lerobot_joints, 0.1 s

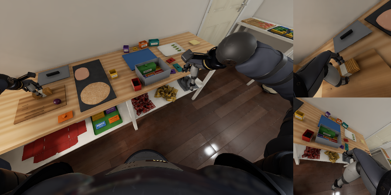R joints 76 60 -57 135 64 -97 67, 446 -210 250, 0 0 -100, 100 0 0, 96, tips 15 -12 123, 21 106 124, 4 106 125, -13 107 122, -28 104 102. L joints 77 67 -100 44 93 -35 15, 570 707 46, 0 0 -100, -83 -56 0, 50, tips 15 -14 124, 24 -80 126, 6 -80 125, -10 -40 66, -21 -39 59. Torso joints 711. Base. Camera 122 -3 572, 57 -3 -82, -5 -100 0
{"right_j1.pos": 75.8, "right_j2.pos": 59.6, "right_j3.pos": -57.0, "right_j4.pos": 135.3, "right_j5.pos": 64.0, "right_j6.pos": -97.1, "right_j7.pos": 66.7, "right_grip.pos": 100, "right_thumb_x.pos": 14.9, "right_thumb_y.pos": -12.1, "right_thumb_z.pos": 123.1, "right_index_x.pos": 21.1, "right_index_y.pos": 105.7, "right_index_z.pos": 124.2, "right_middle_x.pos": 4.0, "right_middle_y.pos": 106.3, "right_middle_z.pos": 125.3, "right_ring_x.pos": -12.5, "right_ring_y.pos": 106.7, "right_ring_z.pos": 121.6, "right_little_x.pos": -28.2, "right_little_y.pos": 104.4, "right_little_z.pos": 102.2, "left_j1.pos": 77.4, "left_j2.pos": 66.6, "left_j3.pos": -100.2, "left_j4.pos": 43.6, "left_j5.pos": 93.4, "left_j6.pos": -35.3, "left_j7.pos": 14.9, "left_grip.pos": 53, "left_thumb_x.pos": 14.9, "left_thumb_y.pos": -14.2, "left_thumb_z.pos": 124.4, "left_index_x.pos": 23.8, "left_index_y.pos": -79.5, "left_index_z.pos": 125.6, "left_middle_x.pos": 6.3, "left_middle_y.pos": -79.8, "left_middle_z.pos": 125.2, "left_ring_x.pos": -10.1, "left_ring_y.pos": -40.3, "left_ring_z.pos": 66.0, "left_little_x.pos": -21.4, "left_little_y.pos": -39.5, "left_little_z.pos": 59.1, "t1.pos": 711.3, "forward.pos": 0.0, "left.pos": 0.0, "turn_left.pos": 0.0}

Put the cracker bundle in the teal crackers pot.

{"right_j1.pos": 75.8, "right_j2.pos": 59.6, "right_j3.pos": -57.0, "right_j4.pos": 135.3, "right_j5.pos": 64.0, "right_j6.pos": -97.1, "right_j7.pos": 66.7, "right_grip.pos": 100, "right_thumb_x.pos": 14.9, "right_thumb_y.pos": -12.0, "right_thumb_z.pos": 123.1, "right_index_x.pos": 21.1, "right_index_y.pos": 105.6, "right_index_z.pos": 124.2, "right_middle_x.pos": 3.9, "right_middle_y.pos": 106.3, "right_middle_z.pos": 125.3, "right_ring_x.pos": -12.6, "right_ring_y.pos": 106.7, "right_ring_z.pos": 121.6, "right_little_x.pos": -28.2, "right_little_y.pos": 104.3, "right_little_z.pos": 102.2, "left_j1.pos": 77.1, "left_j2.pos": 66.5, "left_j3.pos": -100.2, "left_j4.pos": 43.6, "left_j5.pos": 93.3, "left_j6.pos": -35.0, "left_j7.pos": 15.1, "left_grip.pos": 53, "left_thumb_x.pos": 15.0, "left_thumb_y.pos": -14.0, "left_thumb_z.pos": 124.4, "left_index_x.pos": 23.7, "left_index_y.pos": -79.7, "left_index_z.pos": 125.6, "left_middle_x.pos": 6.3, "left_middle_y.pos": -80.3, "left_middle_z.pos": 125.2, "left_ring_x.pos": -10.1, "left_ring_y.pos": -40.3, "left_ring_z.pos": 65.8, "left_little_x.pos": -21.1, "left_little_y.pos": -39.4, "left_little_z.pos": 59.1, "t1.pos": 711.3, "forward.pos": 0.0, "left.pos": 0.0, "turn_left.pos": 0.0}
